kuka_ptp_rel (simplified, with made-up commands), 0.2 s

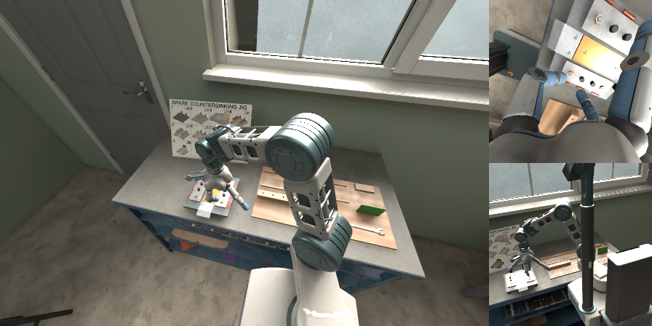R joints -12 -53 19 108 0 53 85, 379 372 103, 0 0 -100, 94 -34 0, 33, tips 0 -23 158, 124 0 138, 0 29 158, -124 0 138. Torso joints 578. Base. Camera 17 182 729, 65 16 -74, 24 -97 0

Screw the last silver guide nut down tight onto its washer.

PTP_REL {A1 0.69, A2 -0.81, A3 0.41, A4 -0.06, A5 0.01, A6 -0.36, A7 -8.97}
GRIP(15.3)
SET_thumb({thumb_x 0.0, thumb_y 0.3, thumb_z 0.1})
SET_middle({middle_x 0.0, middle_y -7.0, middle_z 0.1})
